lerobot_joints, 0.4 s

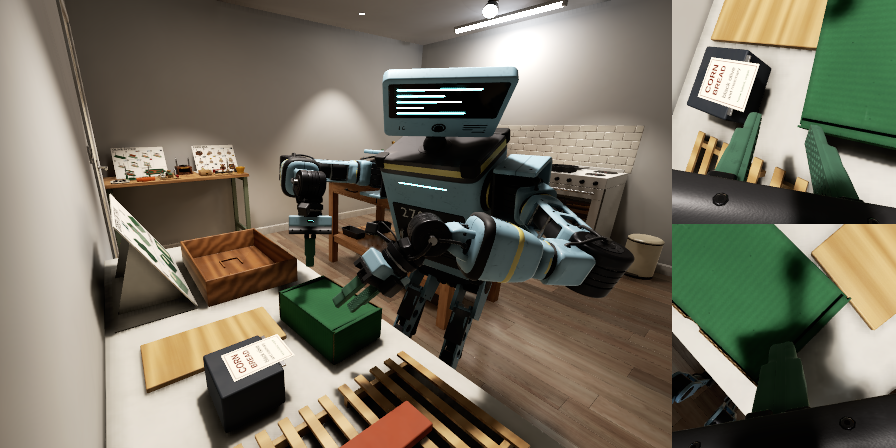R joints 120 32 -92 100 88 -71 15, 546 -78 141, 23 25 -94, 80 -60 4, 0. L joints 98 43 -69 97 76 -57 -49, 627 137 150, 48 -51 -71, -82 2 -57, 40. Torso joints 432. Base. Camera 1026 519 488, -66 -69 -30, -72 69 1
{"right_j1.pos": 119.6, "right_j2.pos": 32.0, "right_j3.pos": -92.2, "right_j4.pos": 99.8, "right_j5.pos": 87.6, "right_j6.pos": -71.4, "right_j7.pos": 15.1, "right_grip.pos": 0, "left_j1.pos": 97.9, "left_j2.pos": 43.0, "left_j3.pos": -69.0, "left_j4.pos": 96.9, "left_j5.pos": 75.8, "left_j6.pos": -56.7, "left_j7.pos": -49.2, "left_grip.pos": 36, "t1.pos": 431.9, "forward.pos": 0.0, "left.pos": 0.0, "turn_left.pos": 0.0}

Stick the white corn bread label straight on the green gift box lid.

{"right_j1.pos": 118.9, "right_j2.pos": 31.9, "right_j3.pos": -91.6, "right_j4.pos": 97.9, "right_j5.pos": 89.4, "right_j6.pos": -71.4, "right_j7.pos": 14.5, "right_grip.pos": 0, "left_j1.pos": 91.5, "left_j2.pos": 44.5, "left_j3.pos": -63.1, "left_j4.pos": 87.9, "left_j5.pos": 90.8, "left_j6.pos": -44.5, "left_j7.pos": -91.2, "left_grip.pos": 36, "t1.pos": 431.8, "forward.pos": 0.1, "left.pos": -0.1, "turn_left.pos": 0.0}
